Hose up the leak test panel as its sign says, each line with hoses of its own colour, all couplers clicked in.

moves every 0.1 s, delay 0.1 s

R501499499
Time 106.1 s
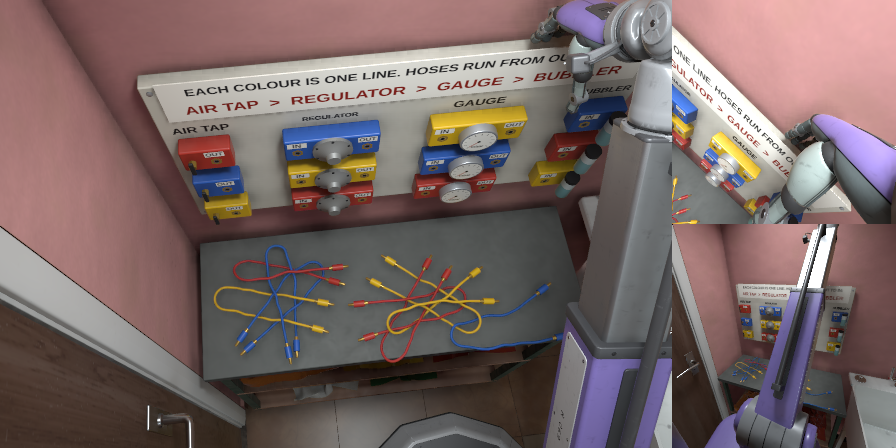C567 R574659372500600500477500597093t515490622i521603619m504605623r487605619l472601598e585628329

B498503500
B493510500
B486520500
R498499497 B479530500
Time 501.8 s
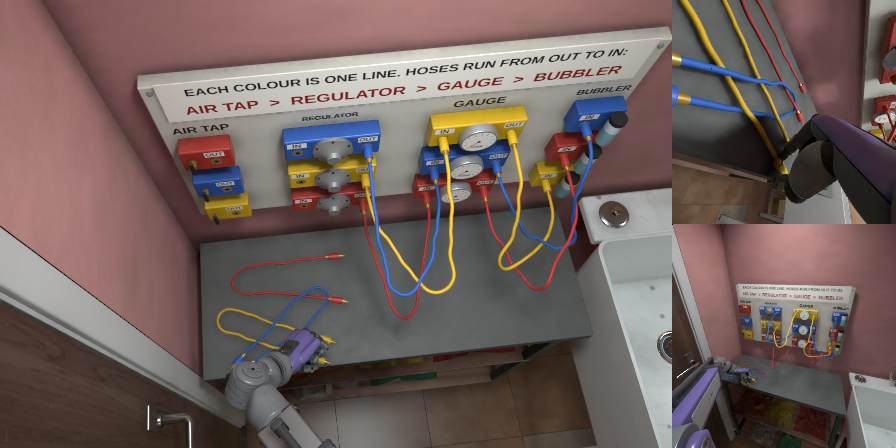C567 R490817307549586486528500596004t515531622i515564622m507536586r492532578l482532571e477764269

hold
Ri500497500
Ri499503501
hold
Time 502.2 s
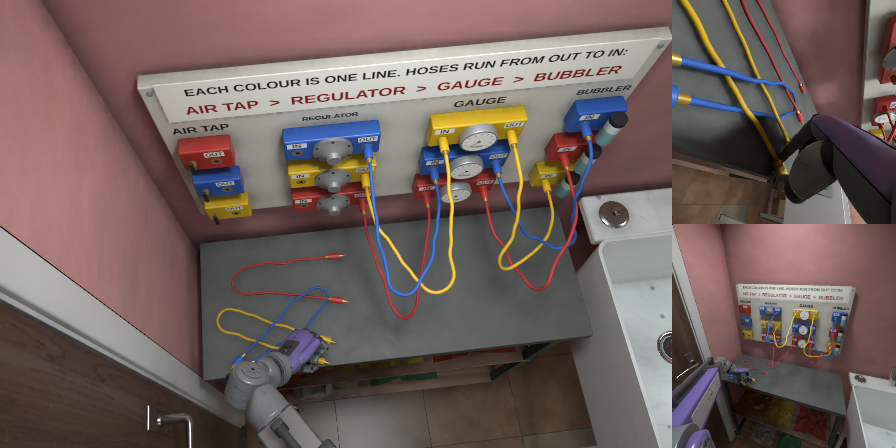C567 R490817307549586486528500596002t515531622i516560622m507536586r492532578l482532571e477764269

Ri500499500
Ri501496499
Ri501495499
hold
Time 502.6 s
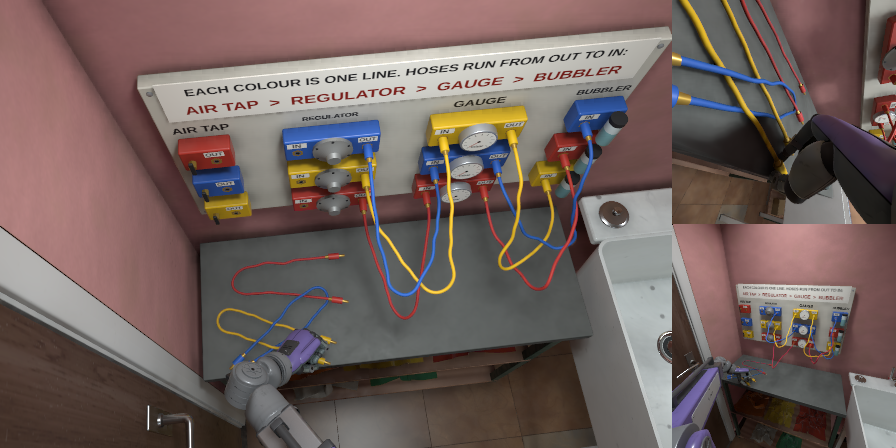C567 R490817307549586486528500596002t515531622i516559622m507536586r492532578l482532571e477764269

Rt501507498i500499500
Rt502518494i502488497m500499497r500499497l501500497
Rt503527489i504478492m500498496r500499496l502499496
Rt503529487i504475490m500498496r500499496
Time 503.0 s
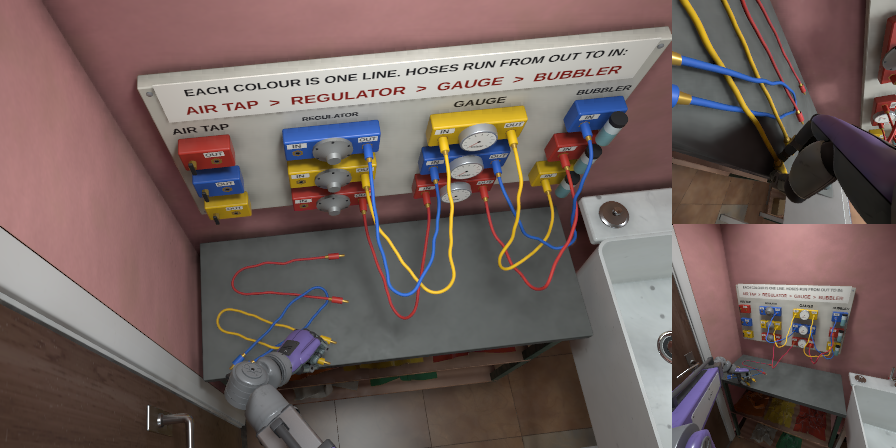C567 R490817307549586486528500596000t515532622i517557621m507536585r492531577l482532569e477764269

Rt504532485i505474488m500498496r500499496l502500496
Rt504530487i504477490m500498496r500499496l502500496
Rt504525490i503481493m500499496r500499496l501499496
Rt504518494i502488496m500499496r500499496l501499496
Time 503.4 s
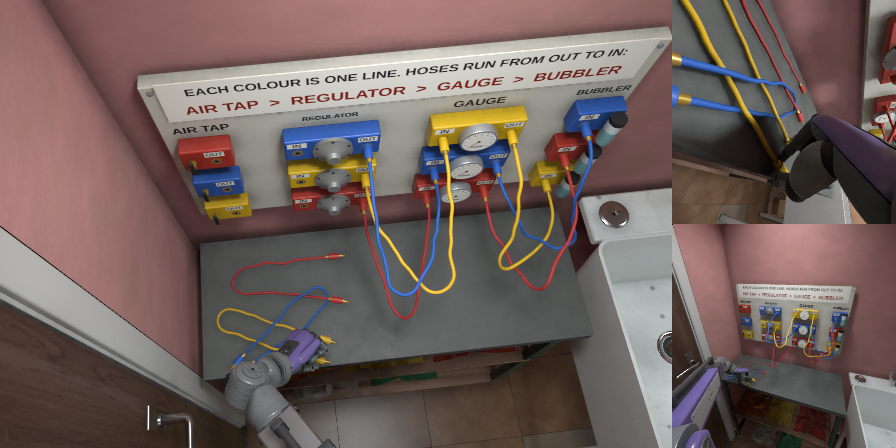C567 R490817307549586486528500596000t513533622i517556621m507533580r492530572l484531563e477764269

Rm500499496r500499496l500499496
Rt504517494i501489496m500499496r500499496
R501499500m500499496r500499496l500500498
R501498500t504518494i501488496m500500496r500500496l501501499
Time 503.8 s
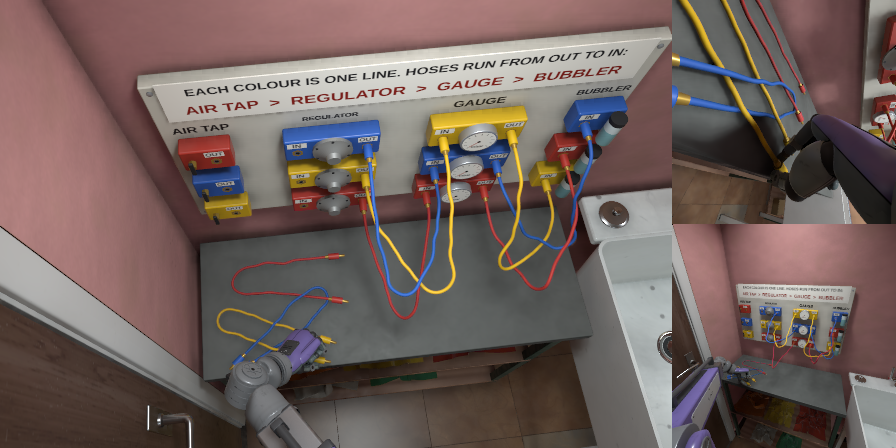C567 R490817307549586486528500596000t514533623i517557621m507532575r492529568l483530559e477764269

R501497500
R501496500t504519493i502486496m500501498r500500497l500501499
R501495500t504516494m500501498r500500497
R501493500t503515494
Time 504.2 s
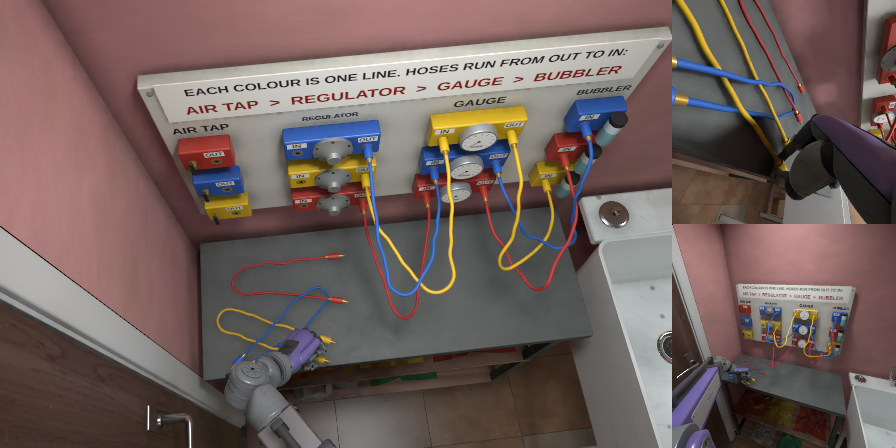C567 R490816307549586486528500596000t515535622i517559622m507532571r492529565l483531557e477763269

R501489500
R501487500i501487496
R501490500
hold
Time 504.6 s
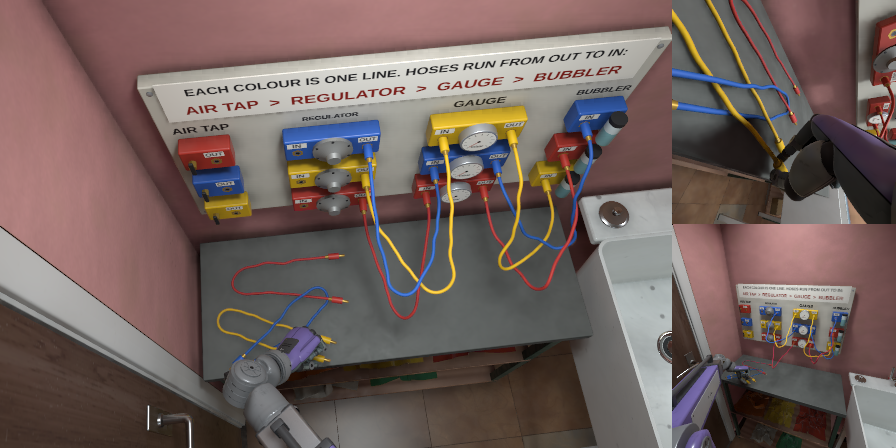C567 R490812307549586486528500596000t515533623i517557621m507533570r492529564l483531556e477760269

hold
hold
R503493503499499496500
R505487508497498492500
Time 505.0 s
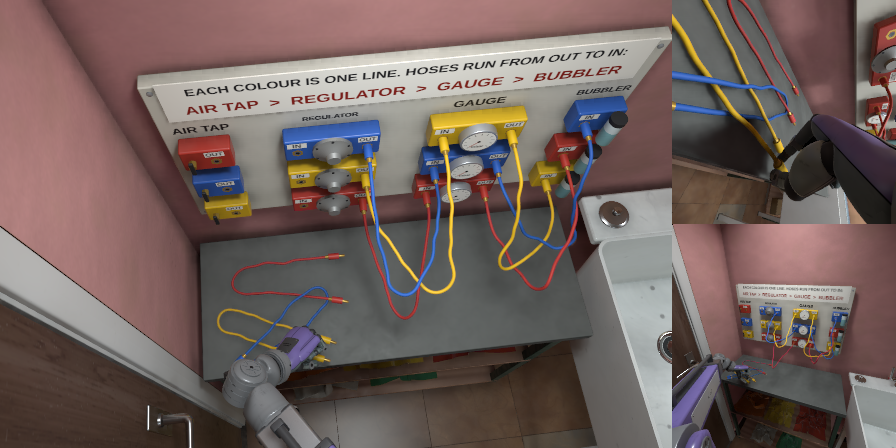C567 R490811307550586486528500596000t515533623i516557621m507533570r492529564l483531556e477759269

R507482512496498488500
R508479514495497486500
R509476515494497483500
R510474516494496482500t503521492i503485495
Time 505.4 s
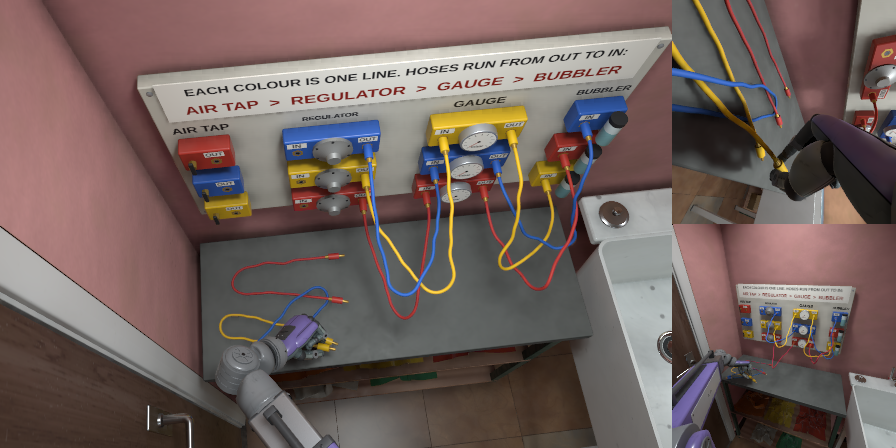C567 R493803312564575483524502597000t515533623i516557621m507533570r492529564l483531556e474757274

R509473516494496481500t503524490i503482493
R509471516495495481500t504526489i504479492
R508468515496495480500t504528487i504475490
R508464515497495481500t505530485i505473488
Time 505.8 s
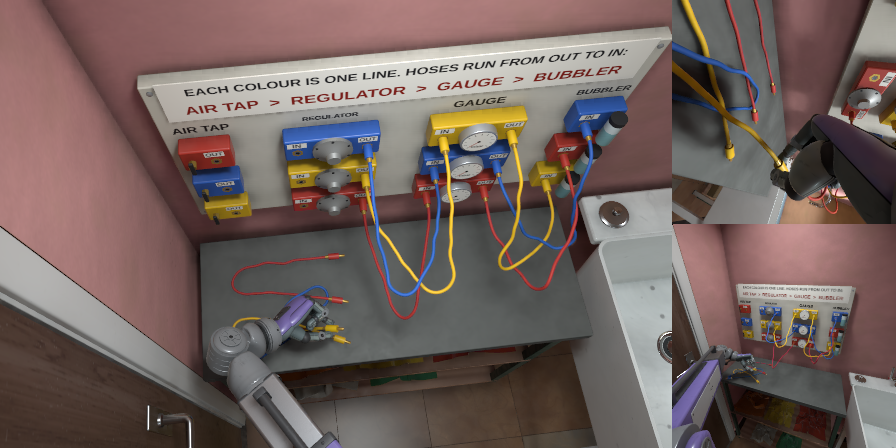C567 R498792319582554482519504598000t515535622i516558621m507533570r492529564l483531556e470755281

R507459514498494481500t505531484i505471487
R507456513500493482500i505471487
R505451512502491482500
R503448511503490483500
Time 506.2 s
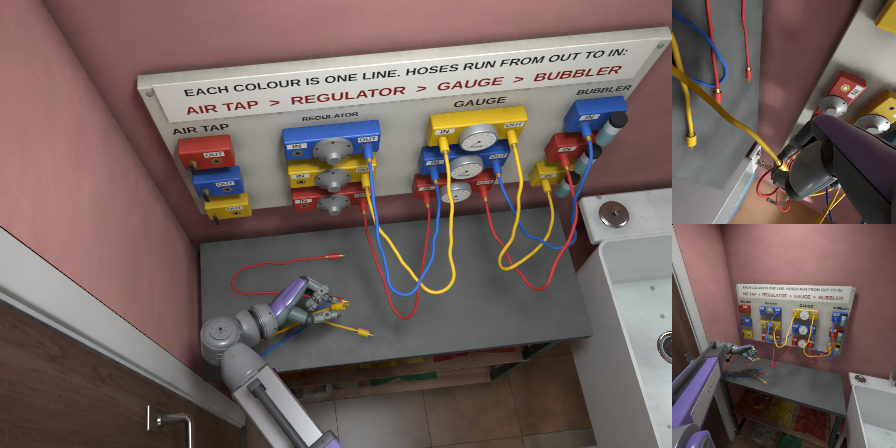C567 R501774325594531488512503599000t514535622i517558621m507533570r492529564l483531556e467751284

R501445509502490484500
R500444507502490486500
R498444506501489488500
R496443505499489489500
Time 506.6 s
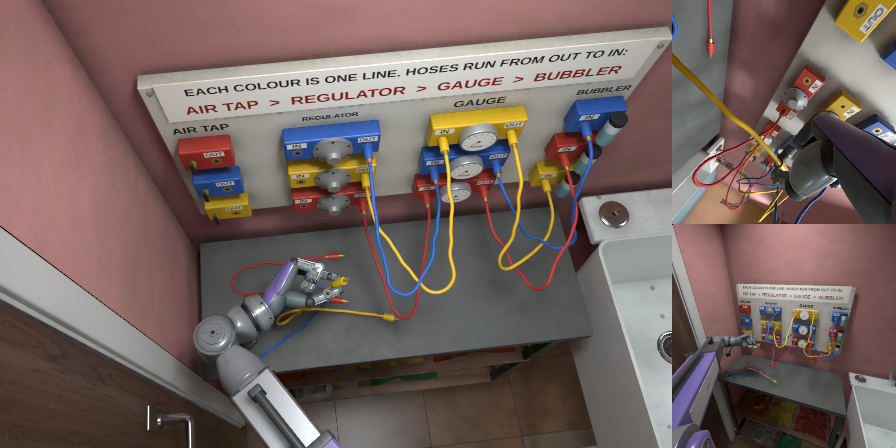C567 R501752329599511502498499600000t514535622i517558621m507533570r492529564l483531556e468742282

R494443504497490490500
R493444503496491490500
R492444502494491491500
R491444501493491492500
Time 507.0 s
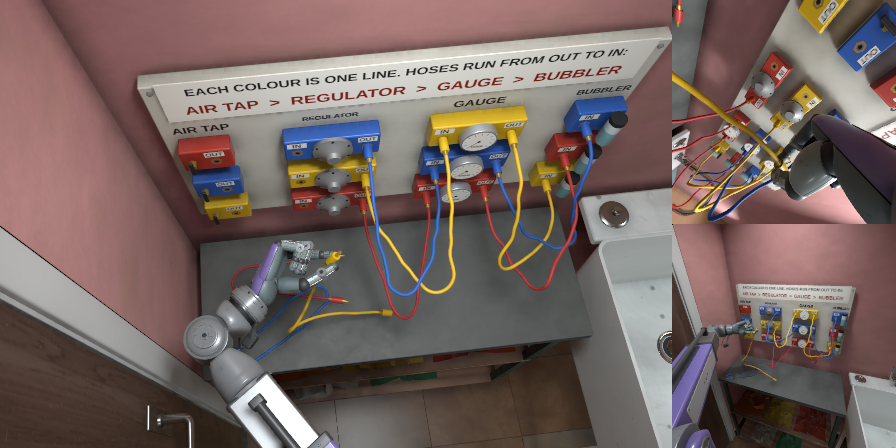C567 R498728331599497515485506599000t514535622i517558621m507533570r492529564l483531556e469727278

R490443501492492492500
R489444500492492492500
R489449500493493492500
R491455499494493493500
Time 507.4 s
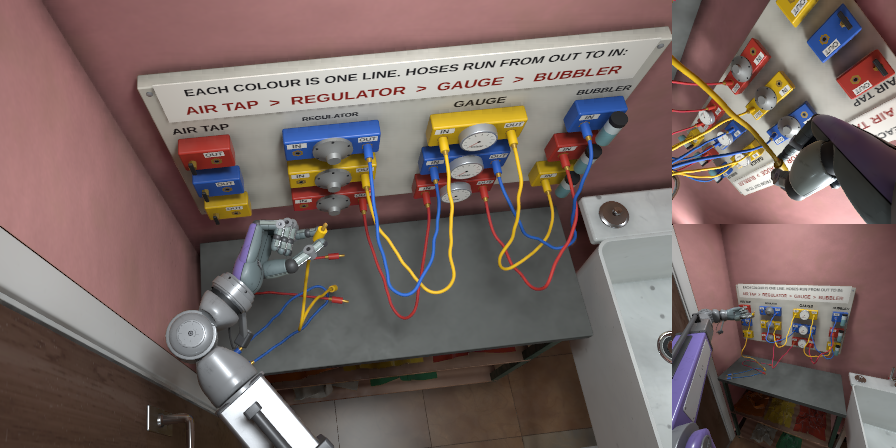C567 R493706332596490527476519595000t514535622i517558621m507533570r492529564l483531556e468708275

R493463500495494494500
R495472500496496495500t506531484i505472487
R497484500
hold
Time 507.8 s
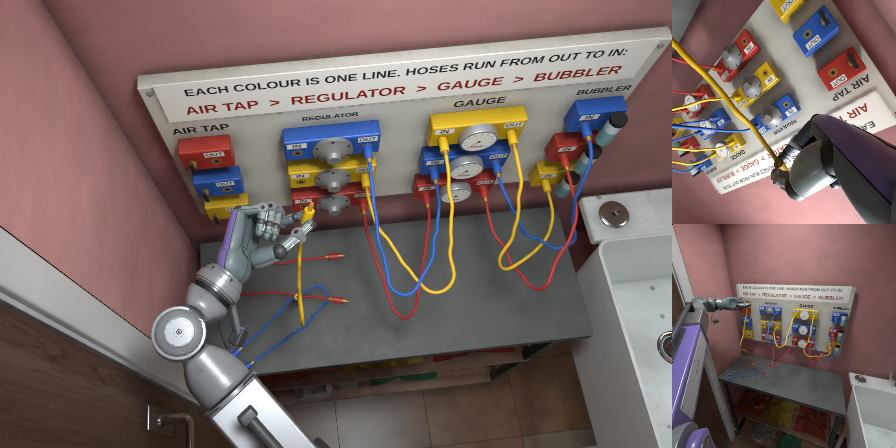C567 R489692333593485534471528591000t515535622i517558621m507533570r492529564l483531556e467696273

hold
hold
hold
hold
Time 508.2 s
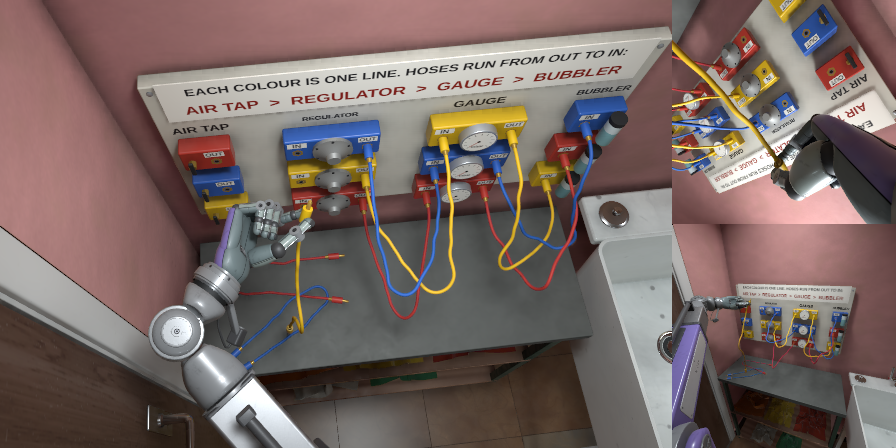C567 R489691333593484534471528592000t515535622i517558622m507533570r492529564l483531556e467695273

R502500499
hold
hold
hold
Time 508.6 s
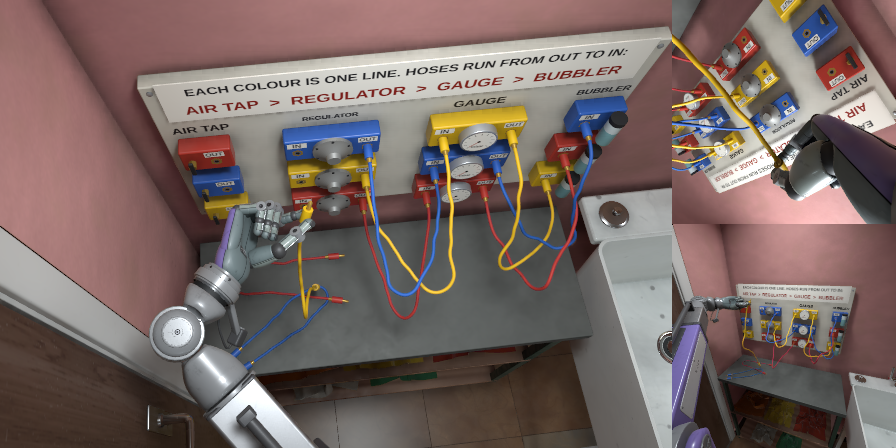C567 R489692332593484534471528592000t515535622i517558622m507533570r492529564l483531556e467695273

hold
hold
hold
hold
